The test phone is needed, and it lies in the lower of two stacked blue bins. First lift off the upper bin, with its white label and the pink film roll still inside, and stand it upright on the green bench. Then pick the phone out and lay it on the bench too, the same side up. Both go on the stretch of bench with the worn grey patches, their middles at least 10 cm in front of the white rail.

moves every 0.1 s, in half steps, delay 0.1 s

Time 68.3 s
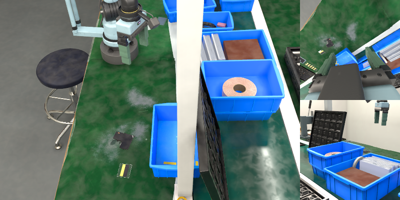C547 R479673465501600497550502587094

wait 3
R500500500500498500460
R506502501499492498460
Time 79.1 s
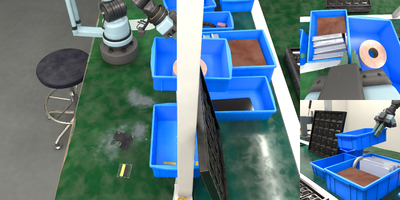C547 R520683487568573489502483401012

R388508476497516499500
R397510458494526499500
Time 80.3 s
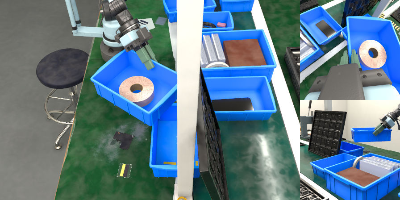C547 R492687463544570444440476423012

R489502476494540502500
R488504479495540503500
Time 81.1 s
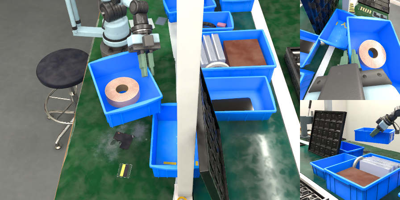C547 R487690456507568427410473467012

R485526503498540501500
R484530506498540501500
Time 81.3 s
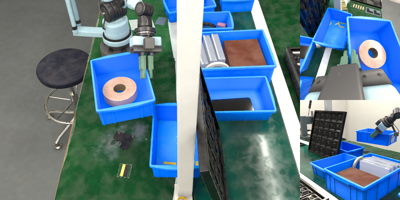C547 R486693456497568426406473479012

R488538511499542503500
R487544513499542503500
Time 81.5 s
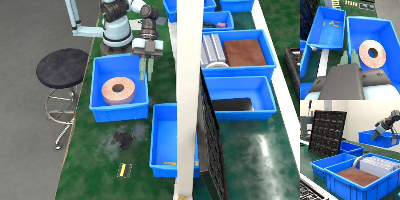C547 R484696457487567427404473493012

R489552517501538502500
R491556518501534502500
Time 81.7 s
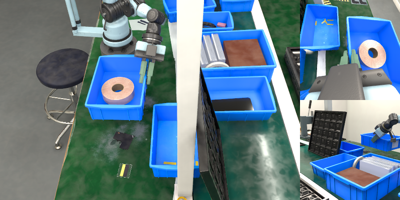C547 R483701458476567430404473507012

R493558519501530502500
R495556518499526503500
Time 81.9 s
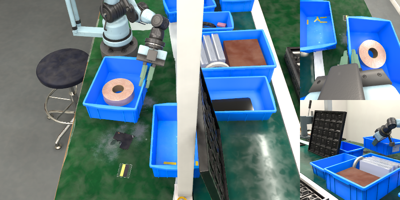C547 R483707460469568433405473517012

R496552515499520503500
R497544509501512502500
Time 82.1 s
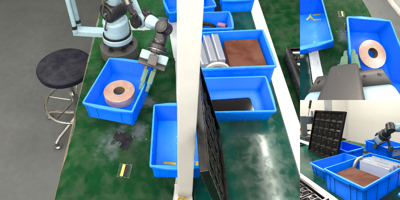C547 R482712462463567436407474525012

R499532506502506503500
R499518503
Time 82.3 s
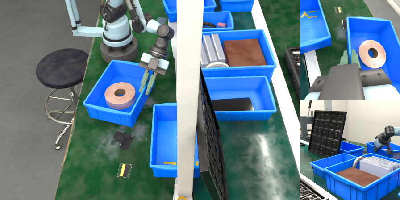C547 R482716462462568437408474529012

R499508503
hold
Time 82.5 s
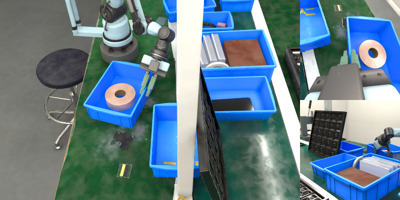C547 R482718463460568438408472528012

hold
hold
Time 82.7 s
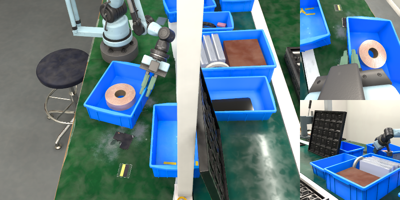C547 R482718463460568438408472529012

hold
hold
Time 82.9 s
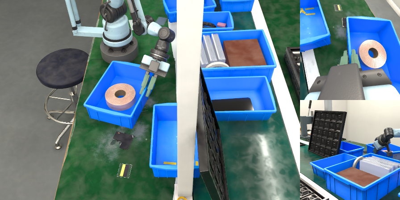C547 R482718463460568438408472529012

R498502501501502502518
hold
hold
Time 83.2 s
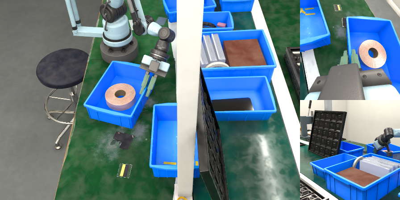C547 R482718463460568438408472529012

hold
hold
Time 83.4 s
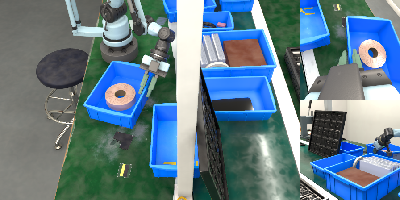C547 R482718463460568438408472529026

hold
R500498500
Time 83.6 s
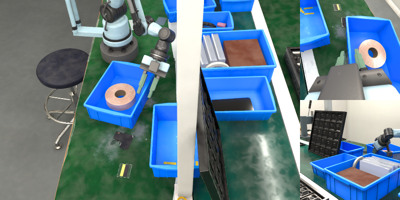C547 R482718463459568439409472529030

R502488499
R503476498
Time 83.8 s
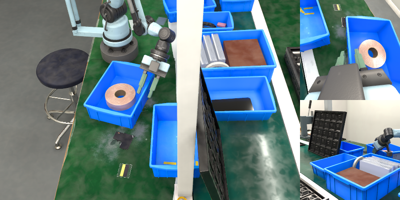C547 R482718463459568439409472529030

R506452498499500498500
R511434498498498494500
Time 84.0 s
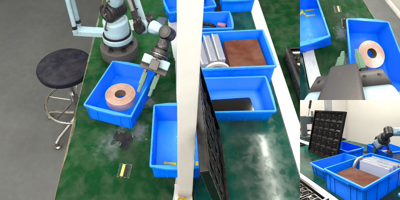C547 R482715462459568439409472529030

R524432493492500477500
R538446492484502458500
